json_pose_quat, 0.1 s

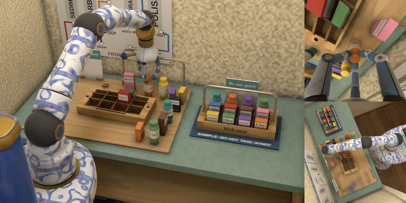R 639 -134 103, 1 0 -100, 100 1 1, 22, tips 0 -19 146, 16 10 146, -17 10 146. Base. Camera -830 -599 1091, 78 24 -58, 27 -96 -3
{"arm": {"position": [0.639, -0.134, 0.103], "rotation": [0.001, 0.705, 0.709, 0.003], "gripper": 0.022, "thumb": [0.000, -0.019, 0.146], "index": [0.016, 0.010, 0.146], "middle": [-0.017, 0.010, 0.146]}, "base": [0.000, 0.000, 0.000]}

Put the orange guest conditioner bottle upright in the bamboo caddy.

{"arm": {"position": [0.639, -0.134, 0.104], "gripper": 0.007, "thumb": [0.000, -0.008, 0.141], "index": [0.002, 0.001, 0.139], "middle": [-0.004, 0.002, 0.140]}}
